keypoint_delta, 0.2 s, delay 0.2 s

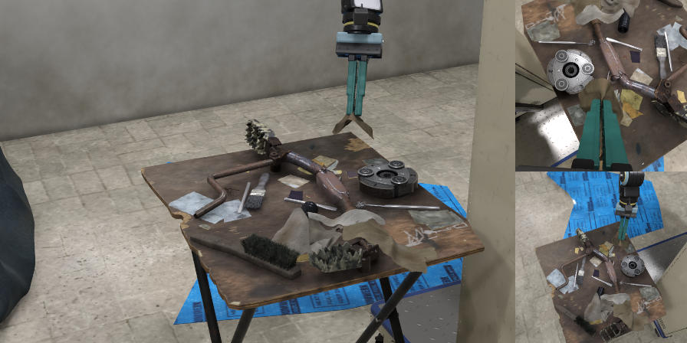R 155 525 1354, -12 88 -47, -97 -1 24, 3. Camera 638, -2 43 90, 100 4 0

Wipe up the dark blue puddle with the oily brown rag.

R501500498504499499496499502
